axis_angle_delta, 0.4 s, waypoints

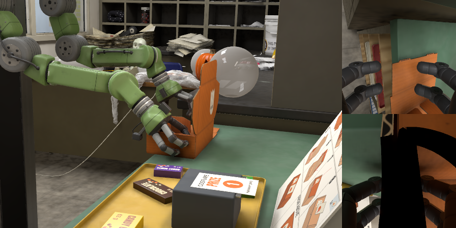R 620 -128 24, 76 0 -65, -1 100 0, 5, tips 18 -8 129, 18 13 125, -18 12 129, -18 -9 129. L 513 207 26, 53 6 -84, 85 -4 53, 48, tips 19 32 131, 18 -32 131, -18 -32 130, -18 31 131. Base. Camera 935 -1198 369, -31 93 -22, 95 32 3

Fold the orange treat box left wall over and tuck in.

right position: -0.2 -0.2 -0.9; rotation: 0.02 -1.00 -0.05 1.8; gripper: 0.0; thumb: 0.0 0.9 -0.7; index: 0.0 -0.3 -0.2; middle: 0.0 -1.8 -1.2; ring: 0.0 1.6 -1.2
left position: 2.5 0.3 -2.9; rotation: 0.26 0.93 0.25 0.3; gripper: 4.9; thumb: 0.0 0.0 0.0; index: 0.0 0.0 -0.1; middle: 0.0 0.0 0.0; ring: 0.0 -0.1 -0.1
base: 0.0 0.0 0.0
